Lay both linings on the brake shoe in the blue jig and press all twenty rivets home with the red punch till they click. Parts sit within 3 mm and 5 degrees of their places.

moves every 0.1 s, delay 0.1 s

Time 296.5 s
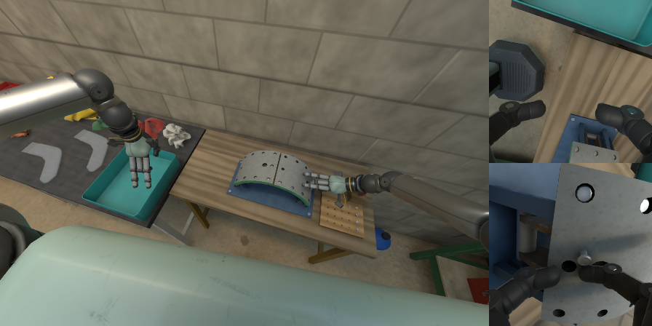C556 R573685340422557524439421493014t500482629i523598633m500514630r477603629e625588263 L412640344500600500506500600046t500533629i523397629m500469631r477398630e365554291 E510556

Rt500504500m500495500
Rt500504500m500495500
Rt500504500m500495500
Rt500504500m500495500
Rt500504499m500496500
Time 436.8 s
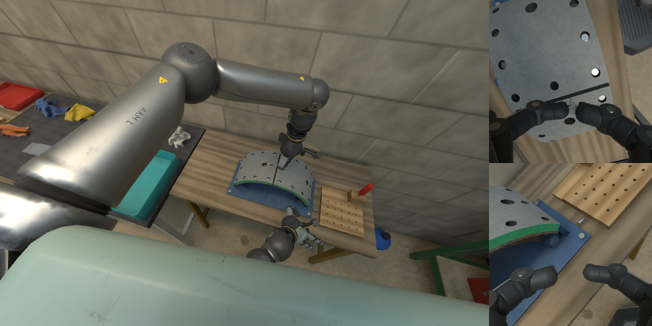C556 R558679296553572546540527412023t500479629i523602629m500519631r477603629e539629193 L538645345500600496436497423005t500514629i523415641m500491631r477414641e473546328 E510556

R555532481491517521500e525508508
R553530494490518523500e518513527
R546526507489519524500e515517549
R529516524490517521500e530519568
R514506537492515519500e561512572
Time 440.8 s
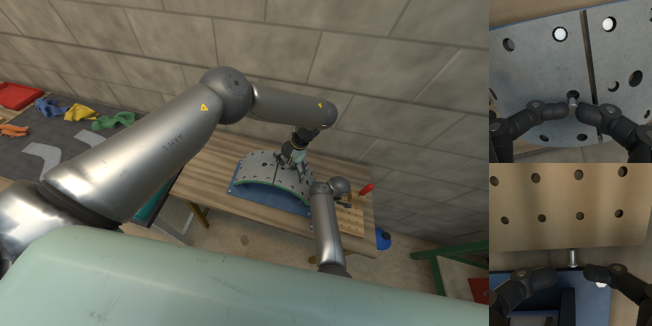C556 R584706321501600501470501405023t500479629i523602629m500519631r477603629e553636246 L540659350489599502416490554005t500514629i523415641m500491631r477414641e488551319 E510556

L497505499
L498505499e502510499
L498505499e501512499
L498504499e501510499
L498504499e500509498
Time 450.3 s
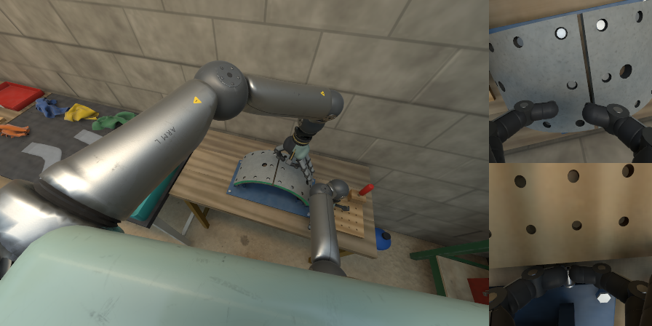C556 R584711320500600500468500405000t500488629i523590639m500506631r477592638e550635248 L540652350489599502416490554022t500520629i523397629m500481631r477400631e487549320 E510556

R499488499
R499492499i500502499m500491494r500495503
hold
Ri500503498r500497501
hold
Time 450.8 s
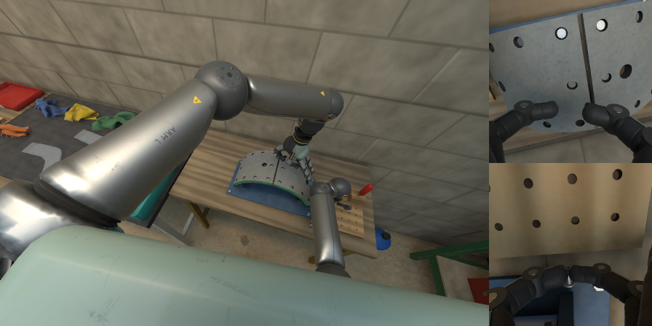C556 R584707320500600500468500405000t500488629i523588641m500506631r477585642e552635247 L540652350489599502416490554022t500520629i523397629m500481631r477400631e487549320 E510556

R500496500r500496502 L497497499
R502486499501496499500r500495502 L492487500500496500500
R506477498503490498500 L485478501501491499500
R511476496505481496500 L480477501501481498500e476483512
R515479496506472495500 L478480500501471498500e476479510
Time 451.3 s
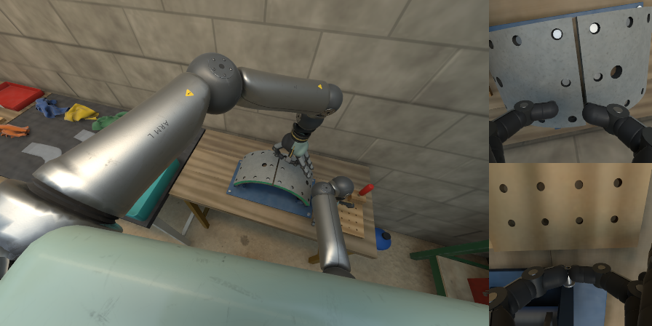C556 R586701320502600503478504403000t500488629i523587642m500506631r477579644e558636241 L536646350490599502411490545022t500520629i523397629m500481631r477400631e479544324 E510556

R516480497507468493500 L478482500501467498500e475482509
R514480498507468492500 L479483500501466497500e475483508
R510480500507468491500 L480483499501466497500e472486508
R508481502506468489500 L479483499501467498500e474486506
R505480503505468488500 L479483500501466498500e473487505
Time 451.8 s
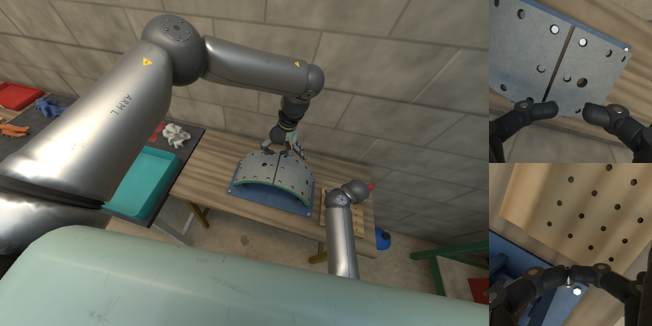C556 R594690320510598519538514409000t500488629i523587642m500506631r477579645e555638229 L526636351494600499401494485022t500520629i523397629m500481631r477400631e464534329 E510556

R502480503505469487500 L479483500502466497500e473487504
R499481504505470487500 L480484499502467497500e473488503
R497480506504470486500 L481484499501468498500e474491502
R495480507504470484500 L484487499501475498500
R493481507503471483500 L489491499501483499500
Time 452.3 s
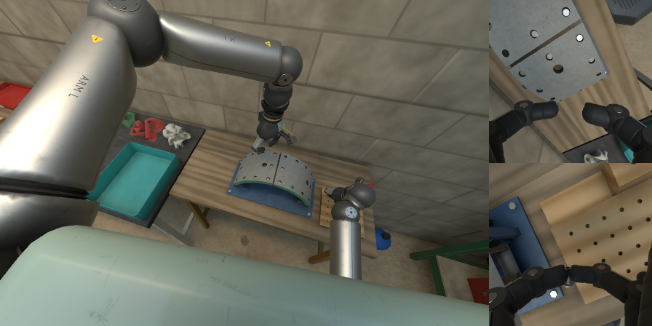C556 R595680323518592535584504446000t500488629i523587642m500506631r477579645e555638220 L516627352499600500428499431022t500520629i523397629m500481631r477400631e450529331 E510556

R491481508503471483500 L495495499500491500500
R489481509502472482500 L499498499500497500500
R487482509502473481500
R486482509502473480500
R483482509501473479500e566484499
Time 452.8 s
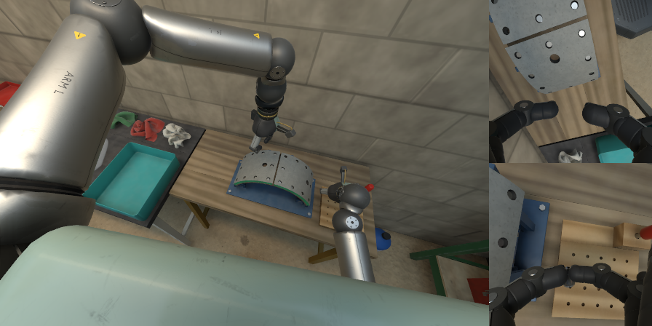C556 R590670329525583550596473497000t500488629i523587642m500506631r477579645e573635212 L514626352500600500436500423022t500520629i523397629m500481631r477400631e448529331 E510556

R481483509500474478500e574477513
R480483509500475477500e562477528
R478484509500477476500e547479540
R476485507499477475500e528485546
R475486506498478474500e509492546
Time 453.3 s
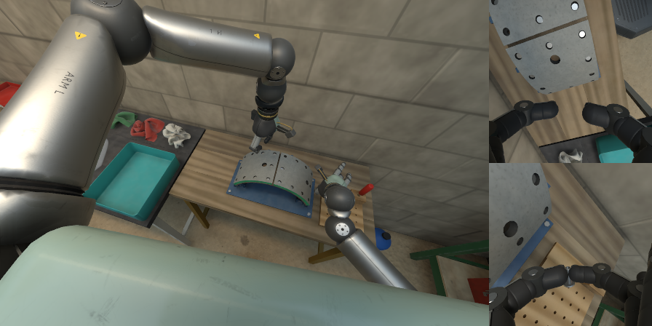C556 R580661335531570564567436537000t500488629i523587642m500506631r477579645e604623227 L514626352500600500436500423022t500520629i523397629m500481631r477400631e448529331 E510556

R474488505497479474500e491501541
R473487505498480473500e475512524
R472489504497481472500e460522504
R471490503497482470500e453525492
R471491501497483470500e453522487
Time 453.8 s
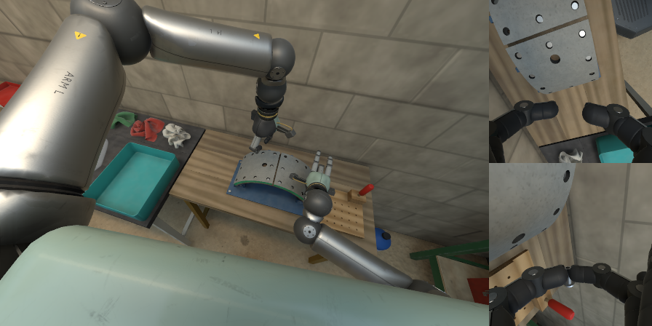C556 R566655338536556574511418557000t500488629i523587641m500506631r477579645e590630236 L514626351500600500436500423022t500520629i523397629m500481631r477400631e448529331 E510556

R471492500496483470500e456517484
R471494500496484469500e458513482
R471495499497486468500e459510480
R471497496497487468500e459508479
R471497494496488468500e462505478
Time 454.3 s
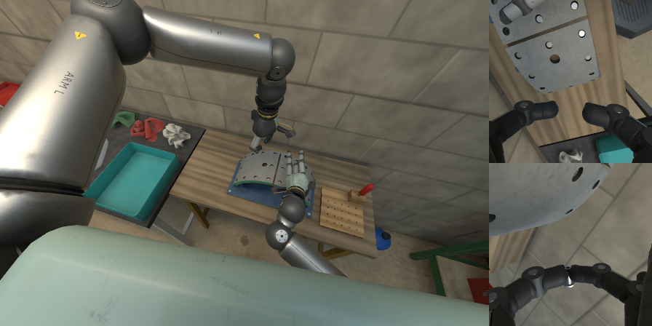C556 R551651339541540582449435556000t500488629i523587641m500506631r477579644e567637225 L514626352500600500436500423022t500520629i523397629m500481631r477400631e448529331 E510556

R471499492496489468500e464502477
R471501491496490467500e465499477
R472502489495491468500e468497479
R476503490496493470500e480498489
R487505502497495477500
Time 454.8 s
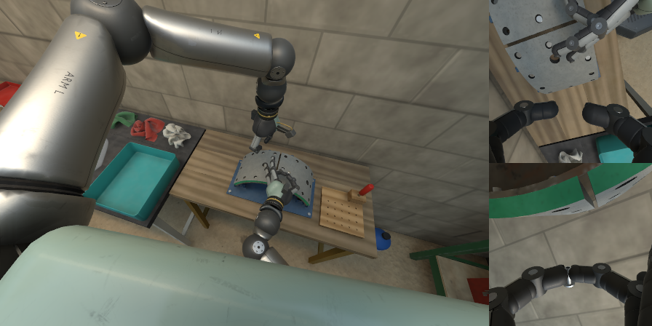C556 R536651335543523588413482547000t500488629i523587641m500506631r477579644e550637215 L514626352500600500436500423022t500520629i523397629m500481631r477400631e448529331 E510556

R500506515498497485500
R508505522
R510504522500499498500
R507501513
hold
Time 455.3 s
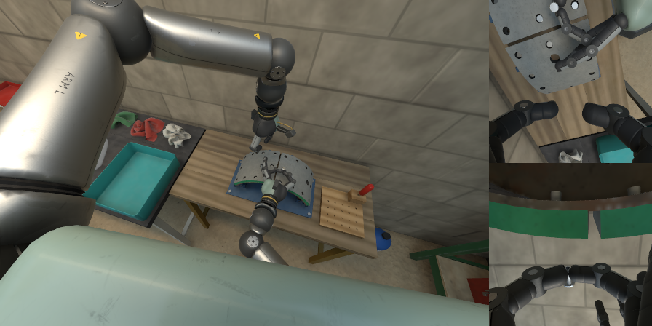C556 R537654344543516589410501543000t500488629i523587641m500506631r477579645e551638222 L514626352500600500436500423022t500520629i523397629m500481631r477400631e448529331 E510556

hold
hold
hold
hold
L501500499
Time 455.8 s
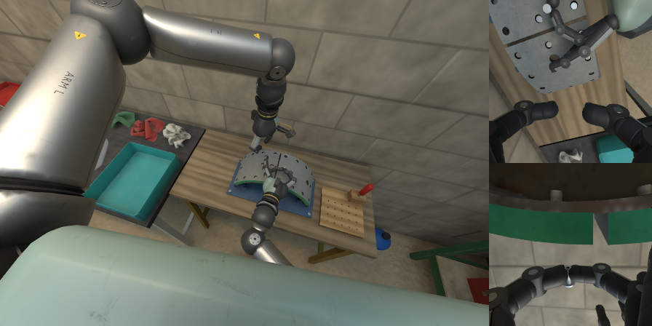C556 R537654344543516589410501543000t500488629i523587641m500506631r477579644e551638222 L514626352500600500436500423022t500520629i523397629m500481631r477400631e448529331 E510556

R501500500 L501500499
L501499499
R500499499
hold
hold
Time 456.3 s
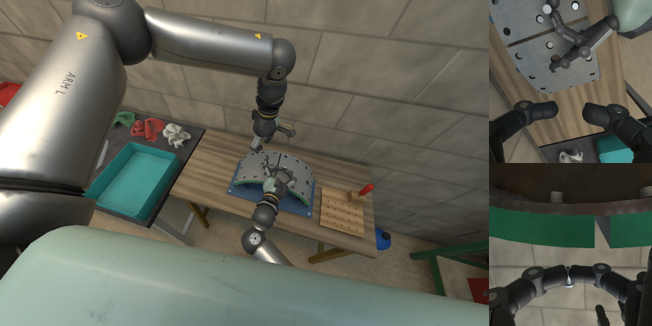C556 R538654344543516589410501543000t500488629i523587641m500506631r477579645e551638222 L515626352500600500436500423022t500520629i523397629m500481631r477400631e449529331 E510556

L512503495
L527507490
L542512485
L550515484
L543516485
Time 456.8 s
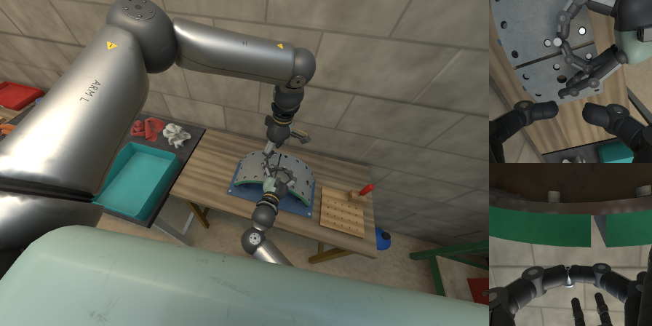C556 R538654344543516589410501543000t500488629i523587641m500506631r477579645e551638222 L531631347500600500436500423022t500520629i523397629m500481631r477400631e464534329 E510556

L529515489e530510492
L513517495
L502518498
L498519500
L499516500
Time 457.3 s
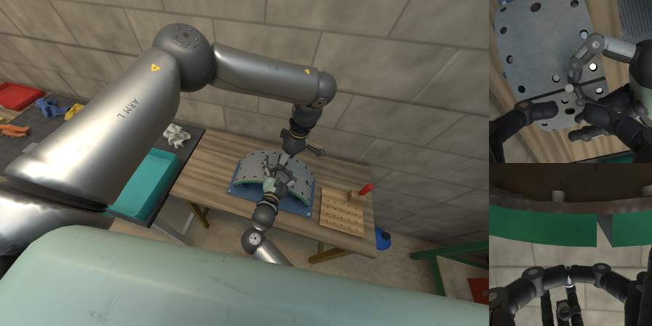C556 R538654344543516589410501543000t500488629i523587641m500506631r477579644e551638222 L539641344500600500436500423022t500520629i523397629m500481631r477400631e473540327 E510556

L500510499
hold
hold
hold
hold
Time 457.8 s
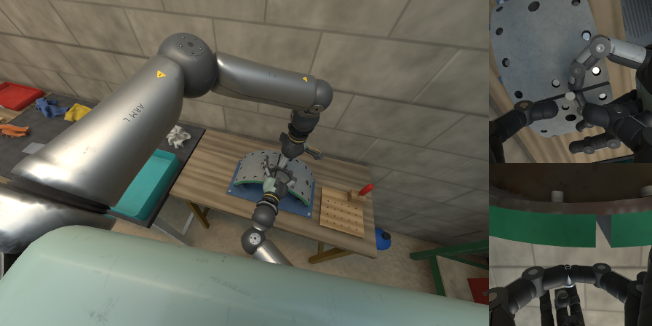C556 R538654344543516589410500543000t500488629i523587641m500506631r477579644e551638222 L539644344500600500436500423022t500520629i523397629m500481631r477400631e473542327 E510556

hold
L498499499
hold
hold
hold
L499506501497500501500
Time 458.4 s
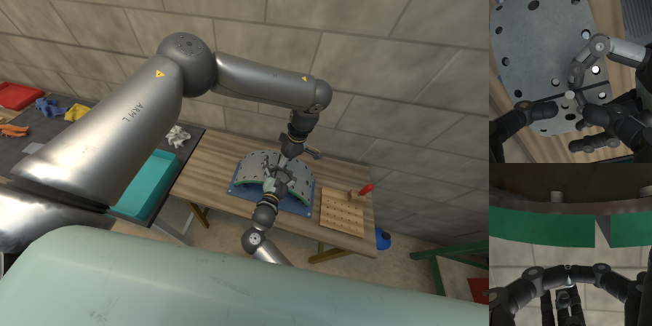C556 R538654344543516589410501543000t500488629i523587641m500506631r477579644e551638222 L538644344500600500436500423022t500520629i523397629m500481631r477400631e473542327 E510556

L499513502494500502500
L500515502495500502500
L500511501497500501500
L499506498499500500500
hold
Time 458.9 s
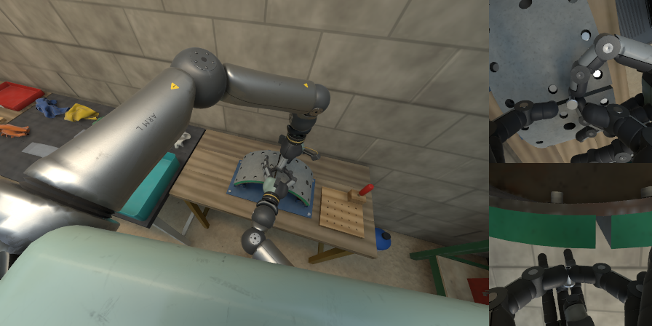C556 R537654344543516589410500543000t500488629i523587641m500506631r477579645e551638222 L538650345497600493436493423022t500520629i523397629m500481631r477400631e477547326 E510556

hold
hold
hold
L499500500
L499501500
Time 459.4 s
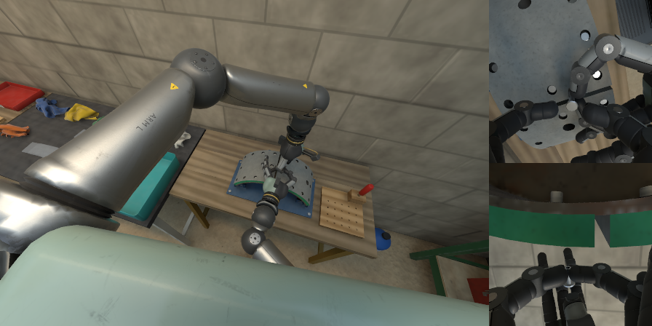C556 R538654344543516589410501543000t500488629i523587641m500506631r477579645e551638222 L538650345498600493436493423022t500520629i523397629m500481631r477400631e477547326 E510556

L498502500
L498502499
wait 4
Lt500499500m500502500r500498498
Lt500496500m500505500
Lm500505500
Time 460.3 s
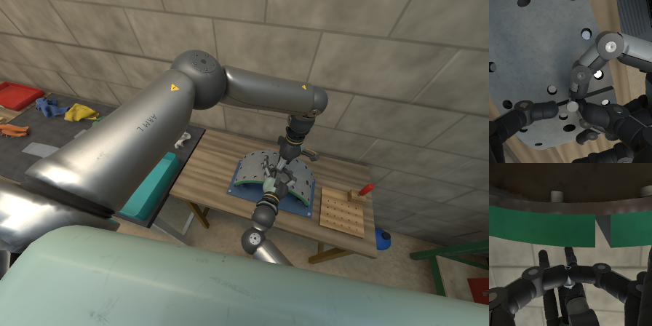C556 R538654344543516589410501543000t500488629i523587641m500506631r477579645e551638222 L538651345498600493436493423020t500520629i523397629m500482631r477400632e477548326 E510556

Lt500496500m500505500
Lt500496500m500505500r500497497
Lm500505500
Lt500496500m500505500
Lt500496500m500505500
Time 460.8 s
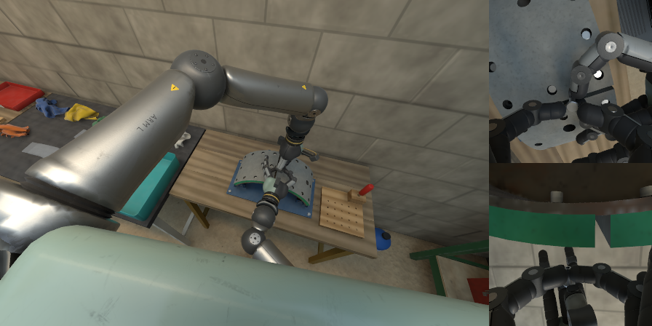C556 R538654344543516589410501543000t500488629i523587641m500506631r477579645e551638222 L538651345498600493436493423008t500515629i523397629m500489631r477401632e477548326 E510556

Lt500500498m500502498r500497497
Lt500498497i500503502m500505496r500499499
Li500506505r500502501
Lt500497499i500506505m500505498r500503502
Lt500497499i500506505r500502502
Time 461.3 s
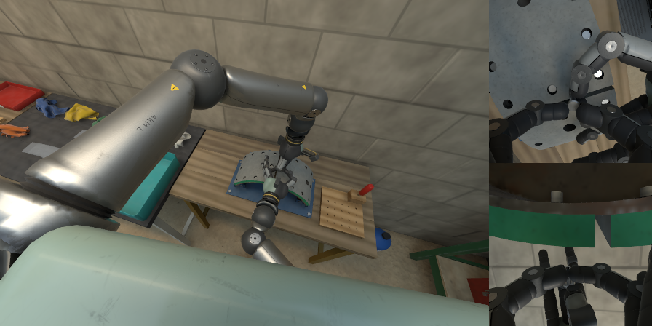C556 R538654344543516589410500543000t500488629i523587641m500506631r477579645e551638222 L538651345498600493436493423006t500514628i523401633m500491630r477405635e477548326 E510556

Li500506505
Li500505504r500499499
hold
Li500501500r500501501
Li500499499r500503502
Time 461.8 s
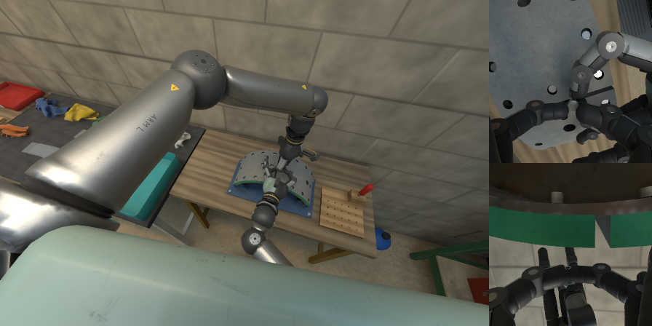C556 R538654344543516589410501543000t500488629i523587641m500506631r477579644e551638222 L538651345498600493436493423006t500514629i523408638m500491631r477407637e477548326 E510556

L500500498
Lr500501501
Lr500501501
hold
Lr500499499
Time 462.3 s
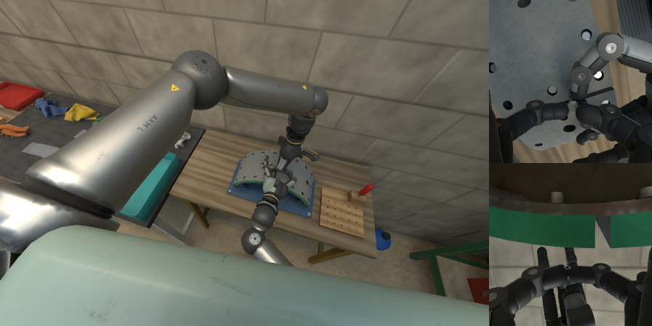C556 R537654344543516589410500543000t500488629i523587641m500506630r477579644e551638222 L538651345498600493436493423006t500514629i523411640m500491631r477409639e477548326 E510556

Rt500504497m500493496r500499501
Rt500503498m500495498 Li500497498
Ri500504498m500496498r500502499 Lt500498499i500496497m500503498r500496497
Rt500502498i500505496m500497498r500506497 Li500495496r500494496
Rt500502499i500506495m500498499r500509495
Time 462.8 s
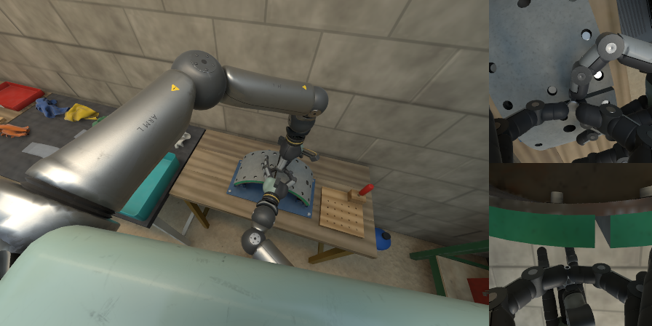C556 R538654344543516589410500543000t500488629i523588640m500506630r477579645e551638222 L538651345498600493436493423006t500514629i523409639m500491630r477411640e477548326 E510556

Ri500504497r500510495 Li500495496r500495496
Rt500501499i500501499r500509495
Ri500502499m500499499r500507495
Ri500502498r500505496
Ri500503497r500505496
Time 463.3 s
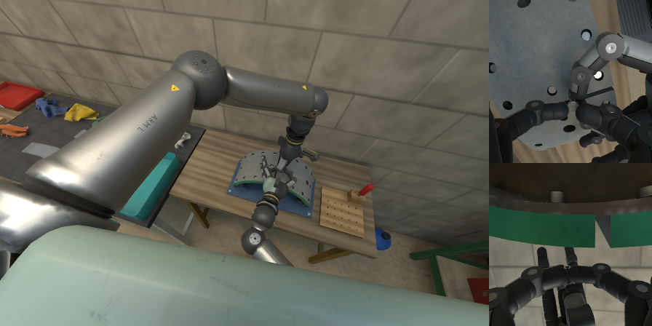C556 R538654344543516589410500543000t500488629i523593637m500506630r477592637e551638222 L538651345498600493436493423006t500514629i523409638m500491630r477409638e477548326 E510556

Ri500503498r500504497
R499499498i500503498m500499500r500503498
Ri500502499r500502498
Ri500501499r500502499
R499499499
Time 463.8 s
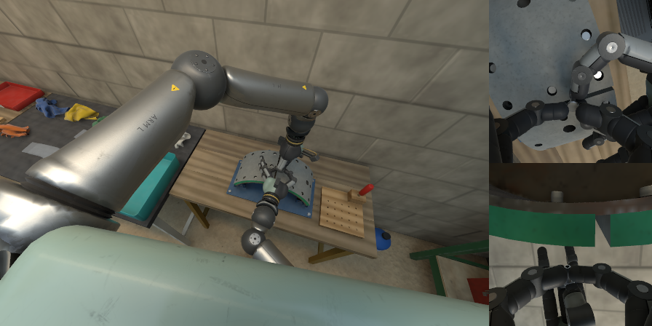C556 R537654344543516589410500543000t500488629i523597634m500506631r477597634e551638222 L538651345498600493436493423006t500514629i523409638m500491630r477409639e477548326 E510556

Ri500501499
Rt500501500
Rt500501500i500500501m500499500
Rt500499500m500501500
hold
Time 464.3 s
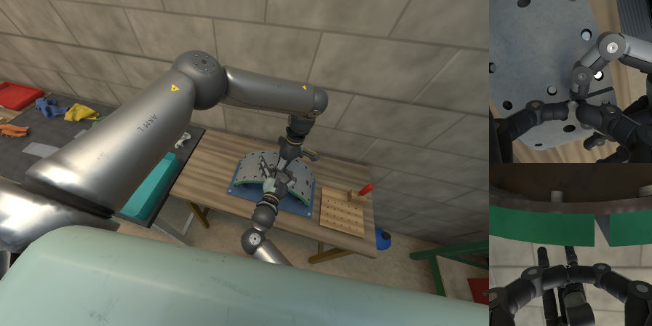C556 R537654344543516589410500543001t500488629i523599633m500506631r477598633e551638222 L538651345498600493436493423006t500514629i523409638m500491630r477409639e477548326 E510556

Rt500498500m500502500
Rt500498500i500501499m500504500r500501499
Rt500495500i500504497m500508500r500503498
Rt500492500i500507494m500510500r500503497
Rm500508500r500503497
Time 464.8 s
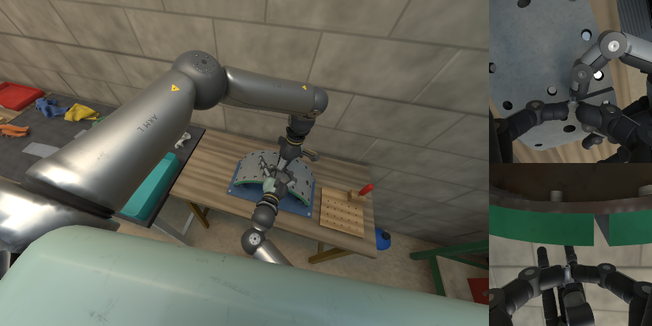C556 R537654344543516589410500543013t500483629i523598633m500513631r477600632e551638222 L538651345498600493436493423006t500514629i523409638m500491630r477409639e477548326 E510556

Rt500496500i500504496m500505500r500503497
Rt500499500i500502498r500503498
Ri500502498
Rr500503497
hold
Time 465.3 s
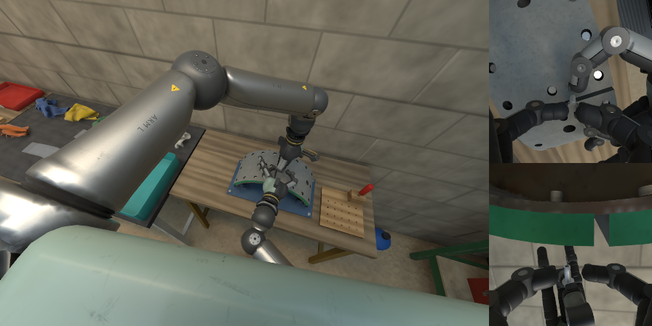C556 R537654344543516589410500543021t500480629i523600631m500518631r477601631e551638222 L538651345498600493436493423006t500514629i523409638m500491630r477409639e477548326 E510556

hold
L499492499
L499486500
L499485500
L499487500
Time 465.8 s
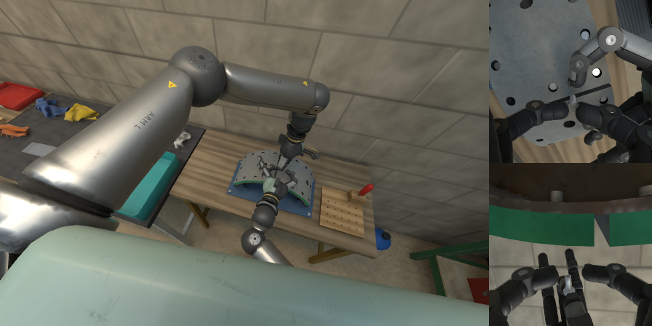C556 R537654344543516589410501543021t500480629i523601631m500518631r477602629e551638222 L538647345498600493436493423006t500514629i523409638m500491630r477409639e476545326 E510556

L499492499
hold
hold
L500499499
R500499497
R505497486
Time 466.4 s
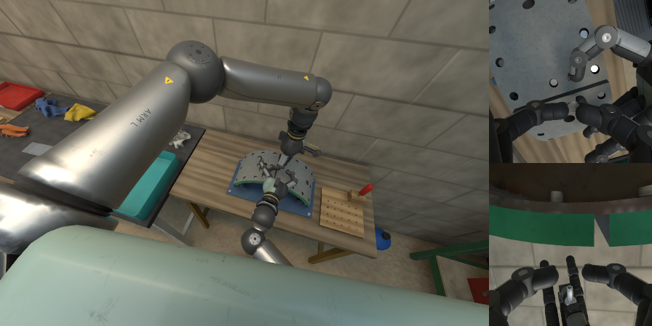C556 R537654344543516589410501543021t500480629i523601631m500518631r477602629e551638222 L538645345498600493436493423006t500514629i523409638m500491630r477409639e476544326 E510556

R512495474
R524494466
R536493464
R549492475
R558492488
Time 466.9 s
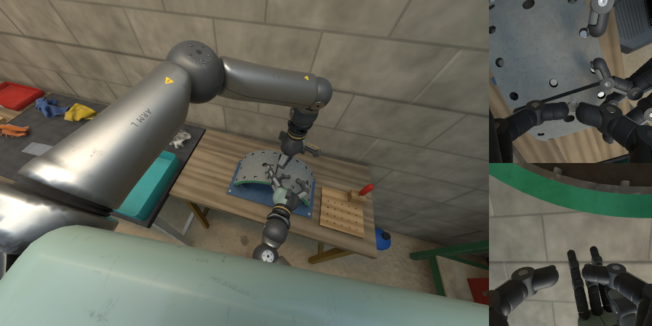C556 R550651330542517589410500543021t500480629i523601631m500518631r477602629e567635207 L538645346498600493436493423006t500514629i523409638m500491630r477409639e476544326 E510556

R561492494e553486491
R560491495
R560491494
R560491493
R560491493
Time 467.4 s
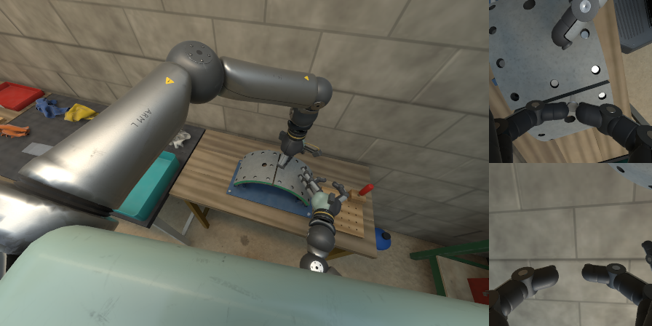C556 R583647326542516589410500543021t500480629i523601631m500518631r477603629e596624201 L538645345497600493436493423006t500514629i523409638m500491630r477409639e476544326 E510556

R560491493
R560491494e549460497
R556492494e544459499
R544493495e532466500
R529495496
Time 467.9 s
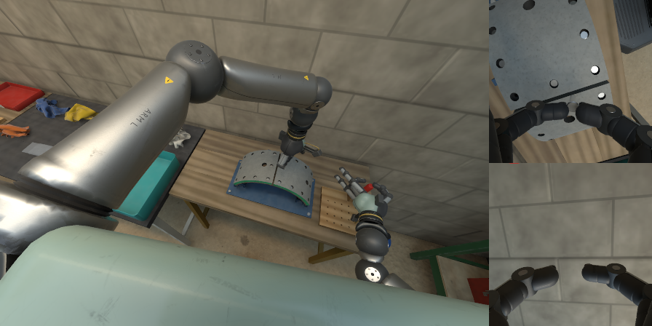C556 R615643323542516589410500543021t500480629i523601631m500518631r477603629e619603198 L538645346497600493436493423006t500514629i523409638m500491630r477409639e475544326 E510556

R514497497
R503498499
hold
hold
hold
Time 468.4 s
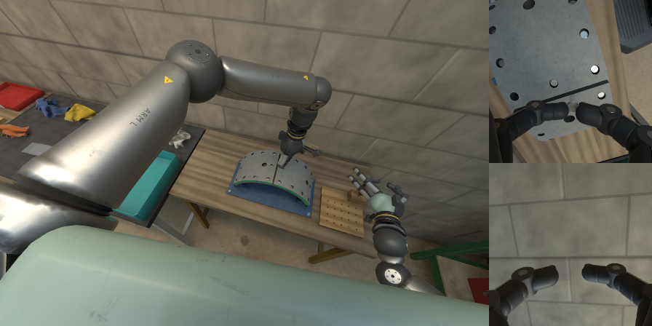C556 R621642323542516589410500543021t500480629i523601631m500518631r477603629e622600198 L538645346498600493436493423006t500514629i523409638m500491630r477409639e475544326 E510556

hold
L499500499500507500500
L499501499500516501500e509495496
L500502499500524501500
L500503500500529501500
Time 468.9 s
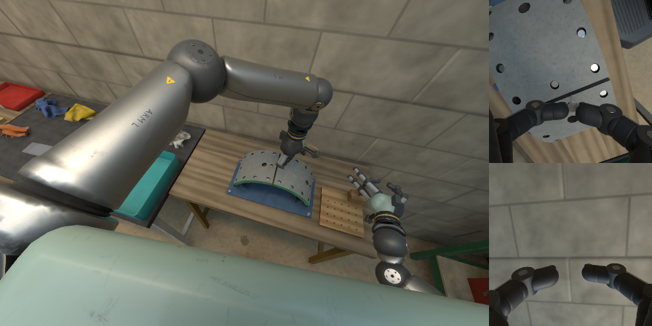C556 R621642323543516589410500543021t500480629i523601631m500518631r477603629e621600198 L538646346496600494425493434006t500514629i523409638m500491630r477409639e478543325 E510556

L500504499499531501500
L500503500499532501500
L500503500500532501500i500497498m500505498
L500504499500532501500t500497499i500498498r500497498e511504494
L499504499499532501500i500499499m500506497r500498499e508506496
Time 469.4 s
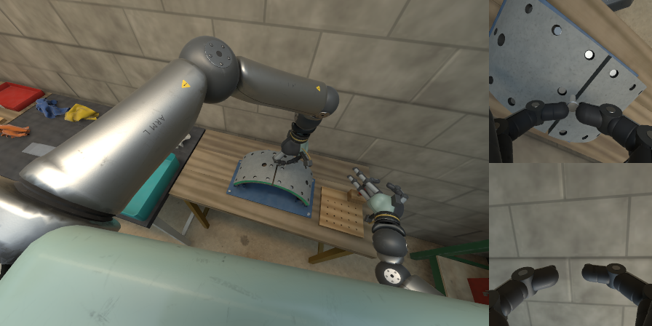C556 R620642323543516589410500543021t500480629i523601631m500518631r477603629e621601198 L539648346491600496401490488006t500514629i523408638m500491630r477409639e484542322 E510556

L500504499499532501500e508507496
L500503499499532501500i500504502e506504497
L500503499500530501500e504505498
L500502500500524501500i500504503
L499501499500517501500i500504502
